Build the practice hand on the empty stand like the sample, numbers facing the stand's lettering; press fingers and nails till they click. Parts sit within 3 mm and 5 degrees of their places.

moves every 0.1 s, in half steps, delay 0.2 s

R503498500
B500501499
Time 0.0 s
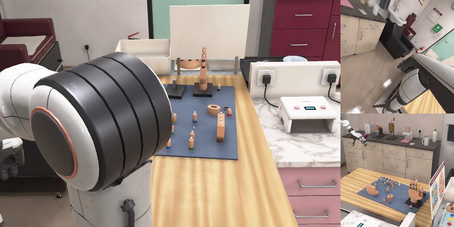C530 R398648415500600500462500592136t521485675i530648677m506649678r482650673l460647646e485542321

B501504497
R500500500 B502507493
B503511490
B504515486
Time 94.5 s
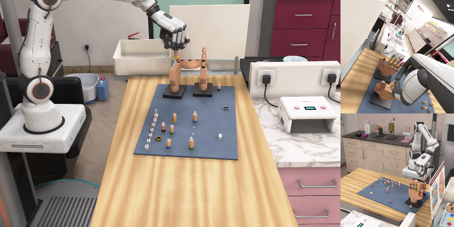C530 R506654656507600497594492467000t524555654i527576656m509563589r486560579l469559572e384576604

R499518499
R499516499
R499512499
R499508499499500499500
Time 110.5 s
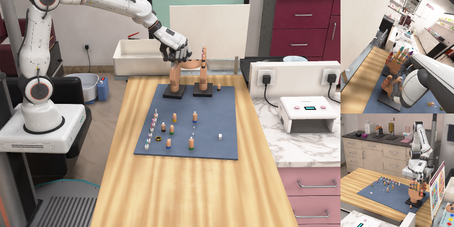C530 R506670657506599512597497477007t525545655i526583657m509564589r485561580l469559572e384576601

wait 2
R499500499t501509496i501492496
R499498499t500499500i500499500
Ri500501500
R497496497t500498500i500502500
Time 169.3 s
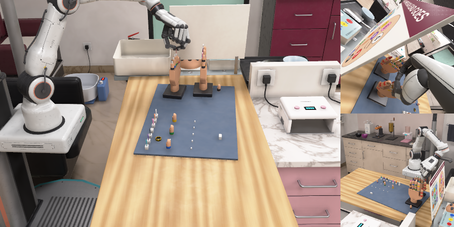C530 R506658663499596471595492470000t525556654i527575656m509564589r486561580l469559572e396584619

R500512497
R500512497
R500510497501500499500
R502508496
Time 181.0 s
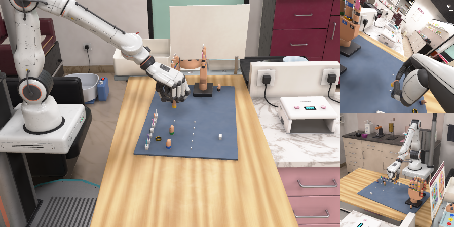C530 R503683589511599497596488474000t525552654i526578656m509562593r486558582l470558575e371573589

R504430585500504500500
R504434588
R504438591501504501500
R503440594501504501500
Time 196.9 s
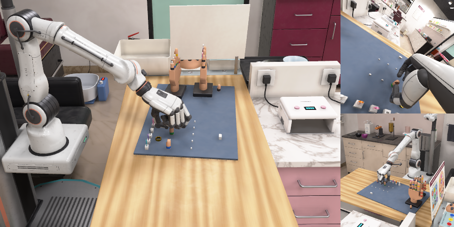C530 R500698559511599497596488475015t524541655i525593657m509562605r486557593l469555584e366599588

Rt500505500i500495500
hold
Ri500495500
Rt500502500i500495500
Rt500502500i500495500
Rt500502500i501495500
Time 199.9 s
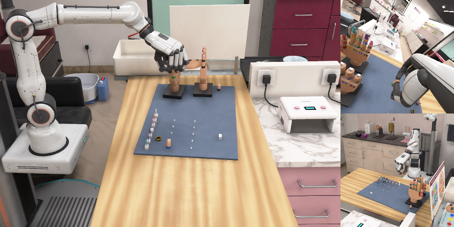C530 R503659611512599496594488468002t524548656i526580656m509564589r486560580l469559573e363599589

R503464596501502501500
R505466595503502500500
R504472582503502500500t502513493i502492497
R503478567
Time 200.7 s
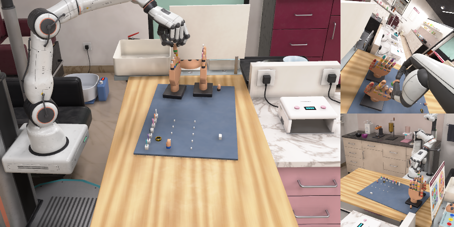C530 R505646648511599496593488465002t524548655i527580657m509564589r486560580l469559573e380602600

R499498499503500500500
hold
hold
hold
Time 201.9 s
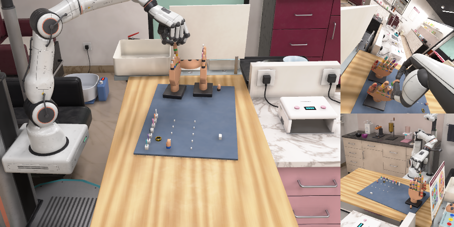C530 R505646650511599496593489464002t524549655i527580657m509564589r486560580l469559573e381602601

R497508500496502501500
R496518501494504503500
R497520500496504501500
R497516497
R497510497
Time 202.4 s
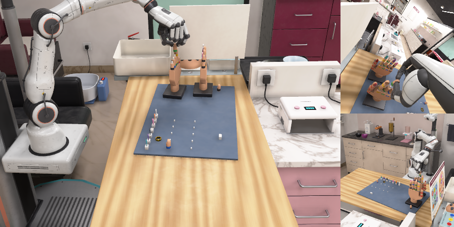C530 R505648650510599494592489463002t524549655i527580657m509564589r486560580l469559573e382602602

R499508499
R499506499
R499506499
R499508499
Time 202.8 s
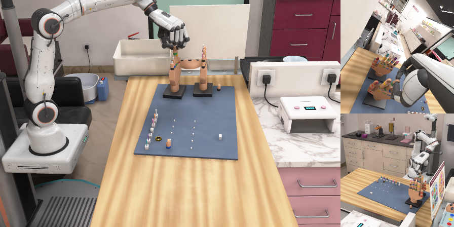C530 R505651650510599493592488463002t524549655i527580657m509564589r486560580l469559573e382602602

R499510496
R499510496
hold
R499510499
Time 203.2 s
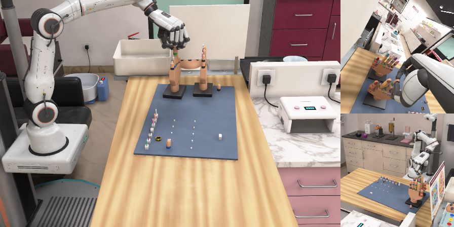C530 R505651650510599493592488463002t524549654i527581657m509564589r486560580l469559573e381602602

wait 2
R499504499
R499500499
R500494497
R500490497
R499482499
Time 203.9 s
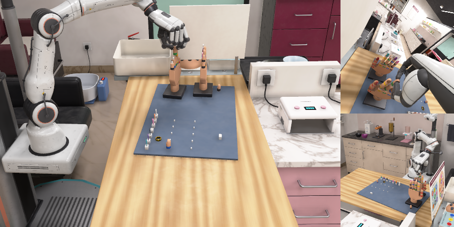C530 R505651650510599493592488463002t524549654i527581657m509564589r486560580l469559573e381602602

R497480497
R497480497
R497484497
R499490499
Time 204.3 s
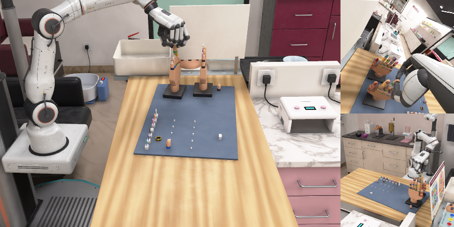C530 R505649650509599493592489463002t524549655i527581657m509564589r486560580l469559573e382603603

hold
hold
hold
hold
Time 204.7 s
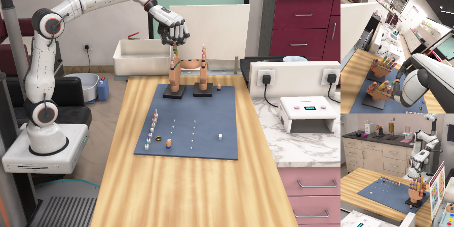C530 R505647650510599493592489463002t524549655i527581657m509564589r486560580l469559573e382603603

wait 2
R497506500500500503500
R497516500
R497520500500502503500
R497516497
R499512499500500500500
R499508499
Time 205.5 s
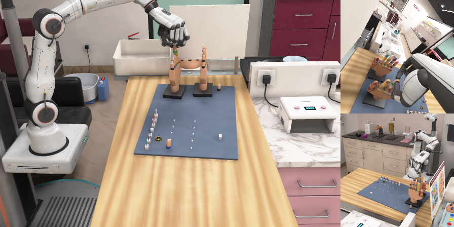C530 R504650651508599493592490462002t524549655i527581657m509564589r486560580l469559573e383603603

R499506499
R497504497
R497506497
R499508499t503512494
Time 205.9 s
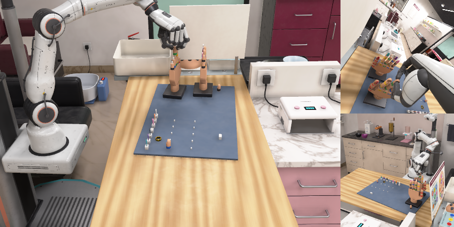C530 R504652651508599493592490462002t524549654i527581657m509564589r486560580l469559573e383603603

hold
hold
hold
R499516499
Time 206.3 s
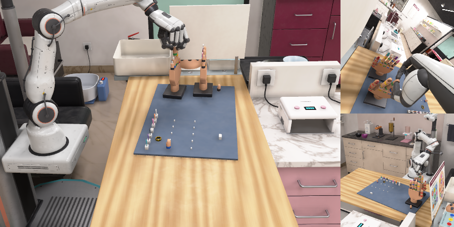C530 R504652651508599493592490462002t525549654i527581657m509564589r486560580l469559573e382603603

R499524499
R499532499
R499538499
R500526497
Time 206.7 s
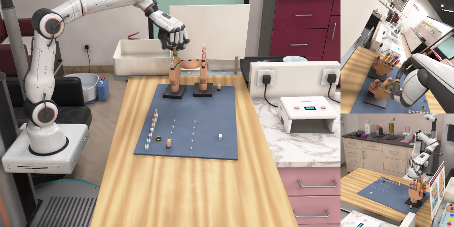C530 R504653651508599493592490462002t525549654i527581656m509564589r486560580l469559573e382603603

Rt501509498i501487493
R500512497
R500502497
R500496497
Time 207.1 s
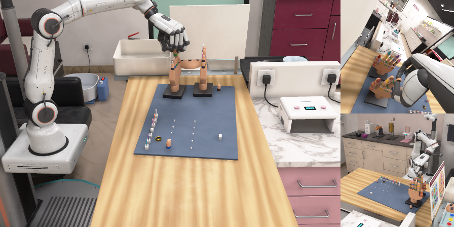C530 R504655651509599493592489462001t524550651i526583657m509564589r486560580l469559573e382602603

R500494497
R500492497
hold
hold
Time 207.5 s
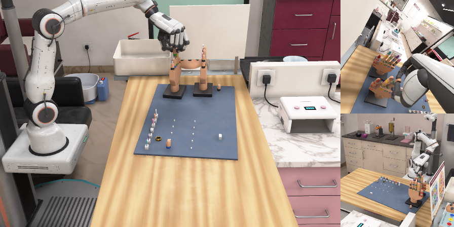C530 R504655651507599493592490462002t524549653i526582657m509564589r486560580l469559573e382603603

R497496497
hold
hold
hold
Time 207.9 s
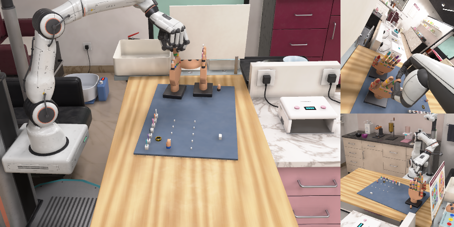C530 R504654651507599493592490462002t524549653i526581657m509564589r486560580l469559573e382603603

Rt502511496i502489495
hold
hold
hold
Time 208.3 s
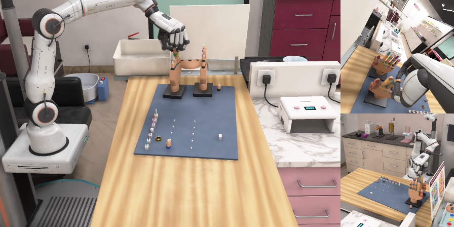C530 R504654651508599493592490462002t524549653i526581657m509564589r486560580l469559573e382603603

hold
hold
hold
hold
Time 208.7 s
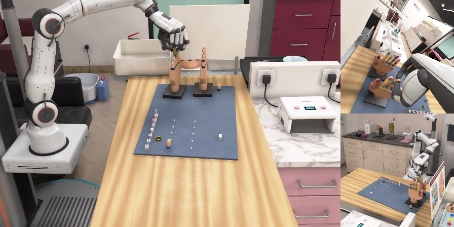C530 R504654651508599493592490462002t524549654i525582658m509564589r486560580l469559573e382603603

hold
hold
Rt501511495
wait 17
Rt501512494i502490495
hold
hold
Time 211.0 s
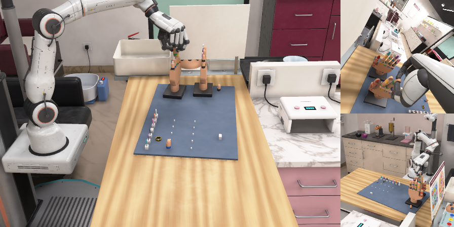C530 R504654651508599493592490462002t524550654i525582658m509564589r486560580l469559573e382603603

hold
hold
hold
hold
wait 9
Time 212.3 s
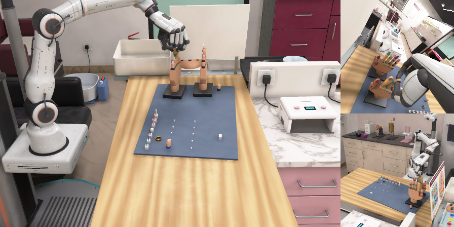C530 R504654651508599493592490462001t524550653i526582658m509564589r486560580l469559573e382603603

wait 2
Rt501510495i502492496
Rt500504499i500497499
Rt500499500i499500500
Rt500498500i499501500
Rt500498500i500502500
Rt500498500i500503500
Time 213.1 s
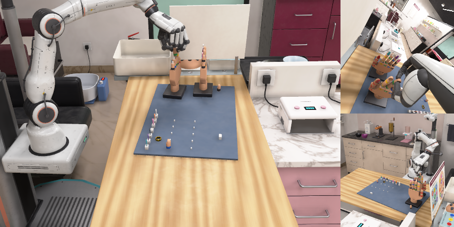C530 R504654651508599493592490462002t523549653i525583658m509564589r486560580l469559573e382603603

Rt501495500i500506499m500499502r500499501l500499501
Rt500489503i499511499m500499508r500500505l500499502
Rt499486501i498513499m500499508r500499505l501497507
R499498499t499491500m499500509r500498510l501499505
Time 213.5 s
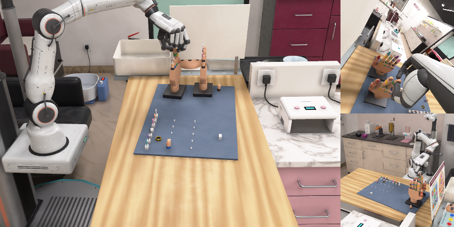C530 R504654651508599493592490462008t524546653i525586658m509564590r486560580l469559573e382603603

Rt500497499m499499508l501499503
Rm500499506r500499506l501500502
Rm500500504r500500503l500500502
Rl500500502
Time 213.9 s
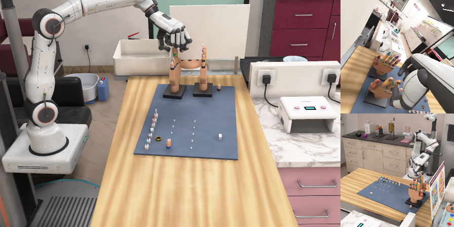C530 R504654651508599493592490462026t523534654i523599657m509562602r486558590l469557579e382603603

R499496499m500500501r500500501l500500502
R499490499l501500502
R497482497l501500502
R496482490500496500500l501500502
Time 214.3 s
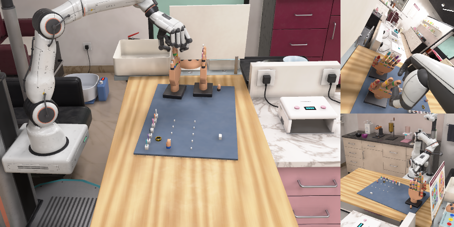C530 R504654651508599493592490462025t523534654i523599657m509562605r486557593l469556582e382603603

R495484483500490500500l500499502
R493496463500482500500
R490506444500476500500
R487516426503470500500l501500500
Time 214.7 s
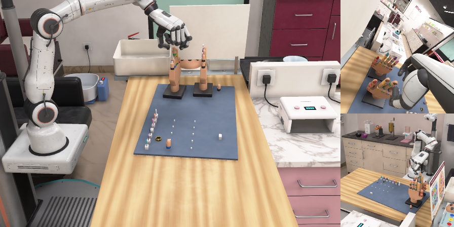C530 R504650648508599493594490467025t523534654i523599657m509562605r486557594l469556584e381602602

R485520417503464500500
R485522414503462500500
R486522416503462500500
R486524419500464500500
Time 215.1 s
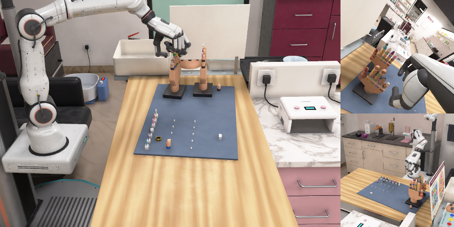C530 R502654633508600496599491491025t523534654i523599657m509562605r486557594l470555585e369600592

R487524423500464500500
R487522426501464501500
R490522429501466501500
R490522431500466500500
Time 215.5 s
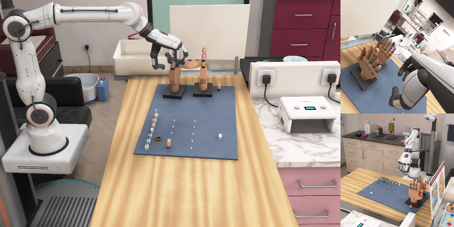C530 R499660615509600499598492519025t523534654i523599657m509562605r486557594l470555585e360599588

R490524431500464500500
R490524431500462503500
R490526429500462503500
R490528429500462503500
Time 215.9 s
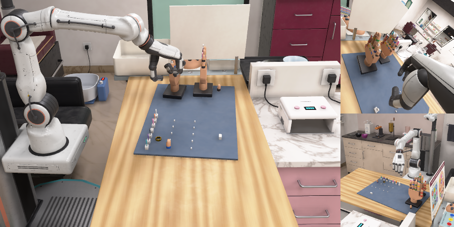C530 R497665600509600501590492543025t523534654i523599657m509562605r486557594l470555585e359599589

R490528429500462503500
R490530429500460503500
R490532429498460504500
R490534429498462504500
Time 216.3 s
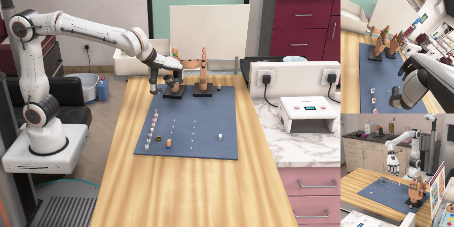C530 R494671585508600503574492567025t523534654i523599657m509562605r486557594l470555585e368600587

R488536427498462504500
R487540426498460504500
R490544426497460505500
R490546429497462505500
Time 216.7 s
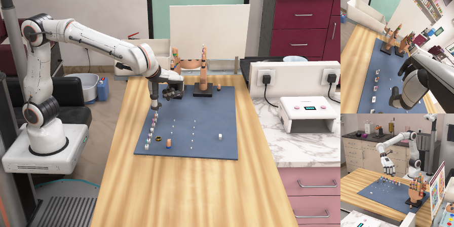C530 R492679569506600504551493586025t523534654i523599657m509562605r486557594l470555585e381602581

R488550430498464504500
R489550443498468504500
R492550456497472505500
R496542474496480504500
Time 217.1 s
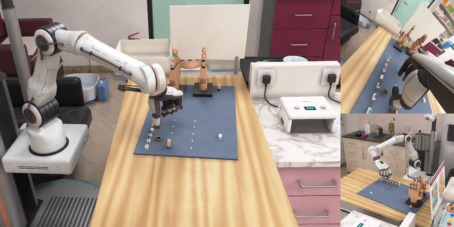C530 R489689554504600505525494597025t523534654i523599657m509562605r486557594l470555585e394607571

R496530487497488503500
R497514497499494501500
R497506500499496501500
hold
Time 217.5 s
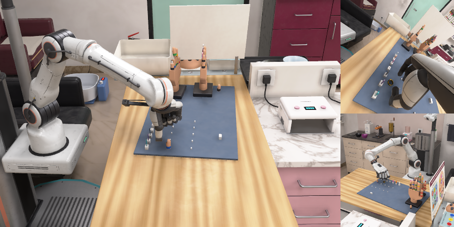C530 R488697548502600504512496599025t523534654i523599657m509562605r486557594l470555585e402612566

hold
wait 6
R497498503
R498498504
hold
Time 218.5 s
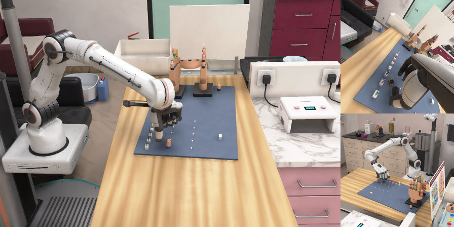C530 R488698548501600504511496599025t523534654i523599657m509562605r486557594l470555585e402612565

hold
hold
R491508502
R485516508
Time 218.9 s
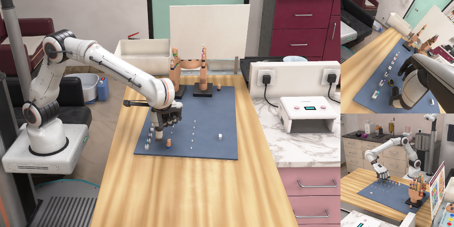C530 R488698549501600504511496599025t523534654i523599657m509562605r486557594l470555585e402612566

R485516508
R488512508
R493516504
R496520501
